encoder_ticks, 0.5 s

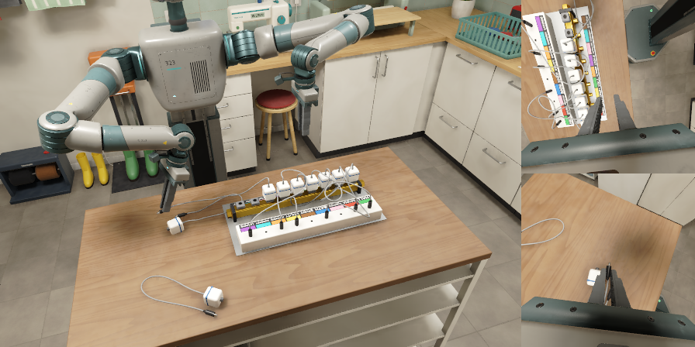R joints 90 26 -107 120 76 -99 -12, 506 -173 91, 12 -39 -91, -95 -30 0, 11. L joints 124 68 -117 132 -79 85 -29, 431 348 241, 1 0 -100, -100 0 -1, 28. Torso joints 766. Base. Camera 1502 -71 949, -77 18 -62, 27 96 -5
3067,2342,830,3414,2909,919,1914,11,3457,2820,713,3555,1154,3015,1717,28,766,0,0,2048

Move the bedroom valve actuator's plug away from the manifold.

3001,2344,767,3448,2932,949,2218,0,3455,2820,710,3556,1151,3012,1717,28,769,0,0,2048
